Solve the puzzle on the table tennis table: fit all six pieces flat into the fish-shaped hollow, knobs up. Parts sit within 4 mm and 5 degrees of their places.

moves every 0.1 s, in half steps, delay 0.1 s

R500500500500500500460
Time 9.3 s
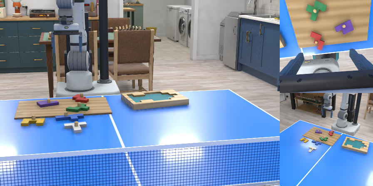C514 R417574728500600499401499487110e421498820

R503506497500502500460
R505514491500504500460
R511530478500510500460
R518548463500518500460
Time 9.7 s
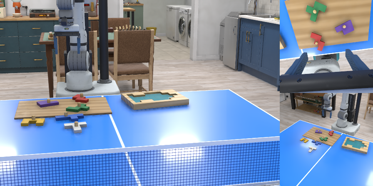C514 R418576727500600499401499489086e421498819

R525566451500524500461
R530578442500526500500
R532584439500528500500
R532586436500530500500
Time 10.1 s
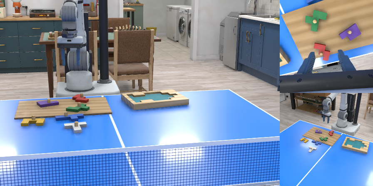C514 R423590717499600500400499506050e421498806

R531586437500530500500
R530586442498528499500
R526582449498524499500
R520574460498518499500
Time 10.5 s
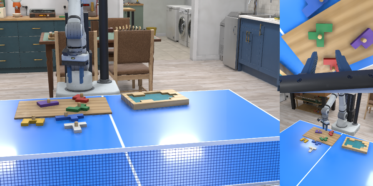C514 R429608705499600500403499526043e422501787

R513562472498512499500
R508550484498508499500
R504534493
R501520498
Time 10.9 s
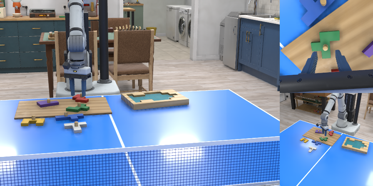C514 R432620699500600500406500534043e424505774

R500508500
hold
hold
hold
R500504500
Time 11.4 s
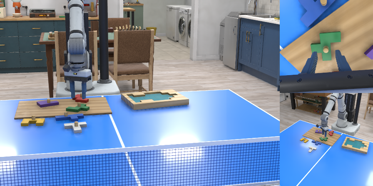C514 R432621699500600500406500533043e424506773

R502512501
R502524501
R502532501
R500534500
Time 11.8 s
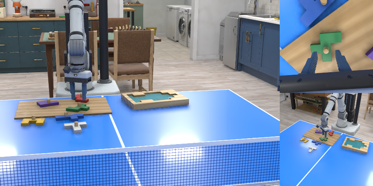C514 R432624699500600500406500533043e425507771

R500530500500502500484
R500520500
R500512500
R500506500
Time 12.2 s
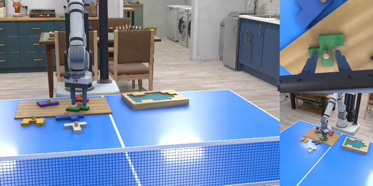C514 R432630699500600500406500534039e425508768

hold
hold
R500498500500500500474
hold
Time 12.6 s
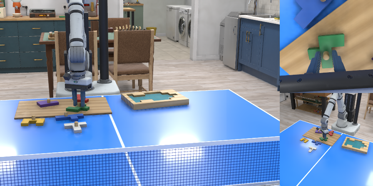C514 R432631699500600500406500534027e425509767

hold
hold
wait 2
R500486500
R503468503500498500500
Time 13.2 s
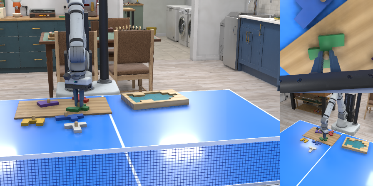C514 R432631699500600500406500534014e425509767

R515440507500496500500
R533420514502494501500
R566418526502488501500
R598432539500484500500
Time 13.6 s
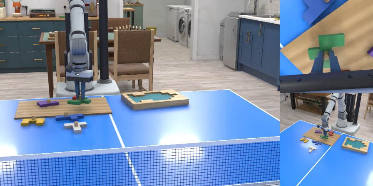C514 R435620700500600500405500532014e425505774

R621460548500480500500
R629482552501478498500
R633498553501476498500
R633502553501476498500
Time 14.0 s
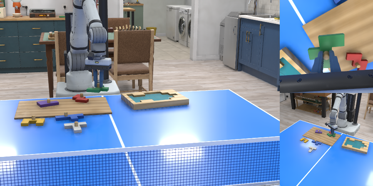C514 R457610709499600500402499519014e431503783

R634502554501476498500
R634502554501478498500
R636500552501478498500
R634502554501476498500
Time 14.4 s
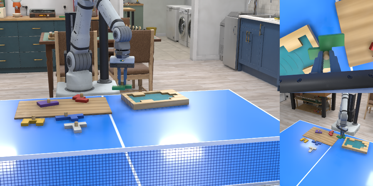C514 R484610720499600500400499503014e439504785

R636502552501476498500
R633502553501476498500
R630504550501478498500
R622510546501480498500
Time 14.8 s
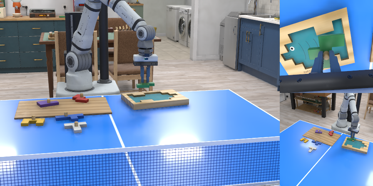C514 R511610730499600500401499486014e451507784

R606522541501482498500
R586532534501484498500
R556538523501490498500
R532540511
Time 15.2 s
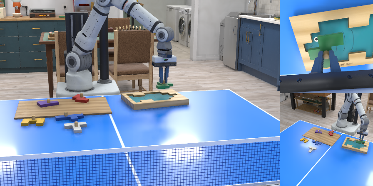C514 R533614739499600501404499474005e464513783

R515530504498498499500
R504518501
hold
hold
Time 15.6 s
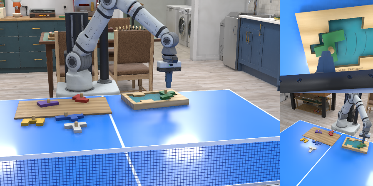C514 R538620740499600500404499471000e469516782

hold
R497498500501498498540
R494498498502494494540
R488496495505488488540
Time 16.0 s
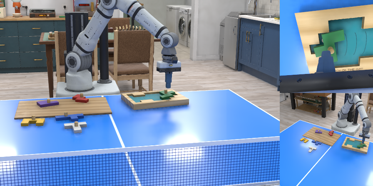C514 R537620740500600501404500471000e469515782

R485494493504484485533
R485494493506484487500
R488494495505488488500
R494496498504492493500
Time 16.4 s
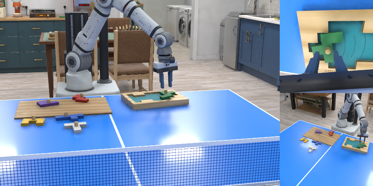C514 R535619739508600504408509462037e464513782

R496498499
hold
hold
hold
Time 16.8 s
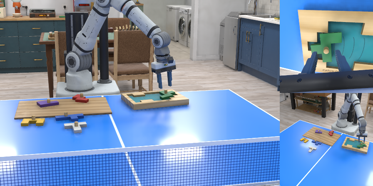C514 R534619739511599506410513459043e462512782

R502508501502500501500
R503518503
R503528503502502504500
R502532504500502503484
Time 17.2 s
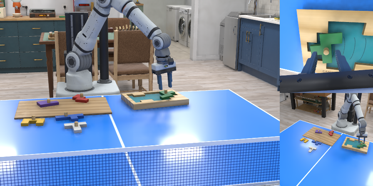C514 R534621739510599507410512459043e463513781

R503528503
R502518501
R502508501
R500502500
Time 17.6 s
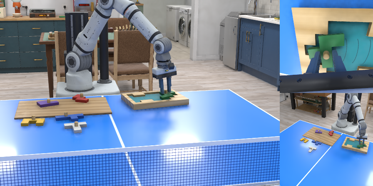C514 R535626739509599507409511460027e466515780

hold
R500500500500500500474
R500500500
hold
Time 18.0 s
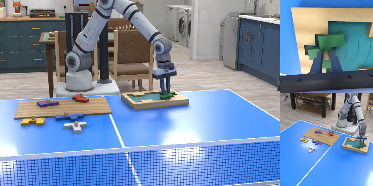C514 R535626739509599507409511460015e466515780

hold
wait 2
R500490500
R500480500
R504468501497504503500
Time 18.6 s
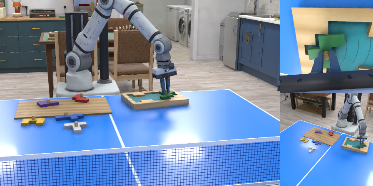C514 R535625739509599507409511460014e466515780

R507464504495508509500
R512476505493512512500
R513494506493514512500
R510512503495512509500
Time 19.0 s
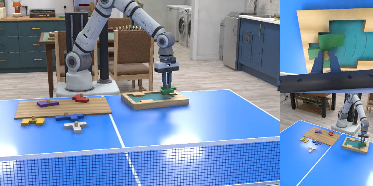C514 R536620740504600503406504465014e466514782

R507518504495508506500
R503516503497504503500
R502508501
R500504500
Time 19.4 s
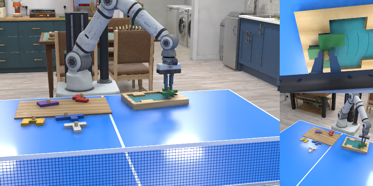C514 R538623741500600500405500470014e469516782

hold
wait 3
R500502500
R500506500
R500510500
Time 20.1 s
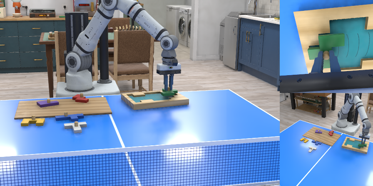C514 R538623740500600500405500470014e470516782

R500510500
R500510500
R500510500
R501510498
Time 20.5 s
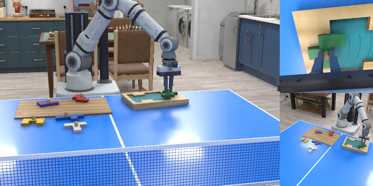C514 R538625740500600500405500470014e470517781

R503510500
R502510501
hold
R500502500
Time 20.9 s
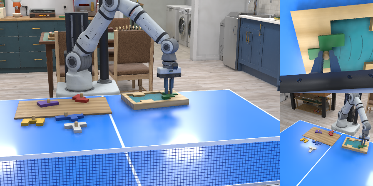C514 R538628740500600500405500470014e472518781

hold
hold
R500502500500500500514
R500502500500500500513
hold
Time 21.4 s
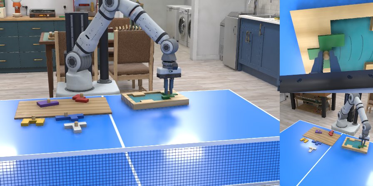C514 R538628741500600500405500470016e472518781

hold
hold
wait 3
R498486499500502500500
R491468495500504500516
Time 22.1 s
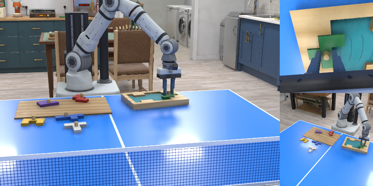C514 R538628741500600500405500470027e472518781

R470450483500510500500
R442442470500520500500
R410456452500532500500
R386476440500540500500
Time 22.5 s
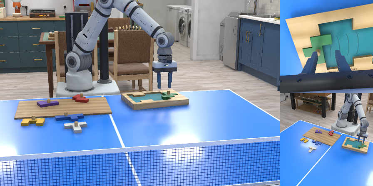C514 R530618736500600500402500480043e465514782

R374494433499544502500
R373498431500544503500
R371500433500544503500
R371500430500546500500
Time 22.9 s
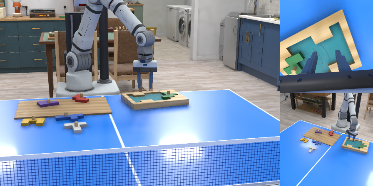C514 R505617723500600500401500510043e452509780

R370500432499546502500
R373500431499546502500
R373500431499544502500
R371500430499544502500
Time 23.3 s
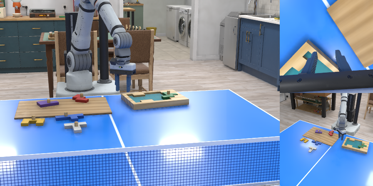C514 R479617709500600500409500541043e441507777

R371500430499544502500
R372500428499546502500
R372500428499546502500
R371502430500546503500
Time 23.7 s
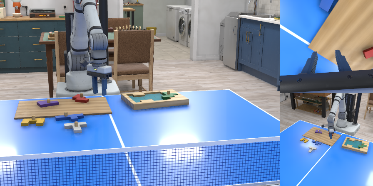C514 R453616695501600500426500568043e433507772

R371500430500544503500
R372500428500544500500
R372500428500544500500
R371502430499544502500
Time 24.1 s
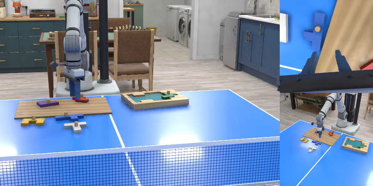C514 R427616682501600500451500587043e424511763

R374502433500544503500
R382502436499542502500
R396508443499536502500
R413514452499530502500
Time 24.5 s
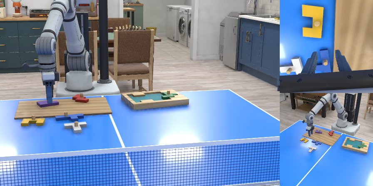C514 R402617668501600500479500598043e414517753

R436520465499522502500
R456524474499516502500
R477520487
R491512495500504500500
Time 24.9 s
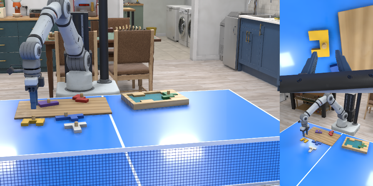C514 R389621662500600500494500600043e407524746

hold
R500500500
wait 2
R498506499
R500516497
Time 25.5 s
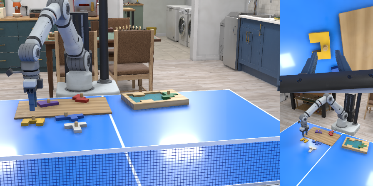C514 R389622661500600500494500600043e406525745

R498530496
R500538497499500502500
R498540499
R500534500500500500484
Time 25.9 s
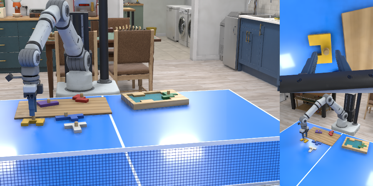C514 R389628661500600500494500600043e406527743

R500524500
R500516500
hold
hold
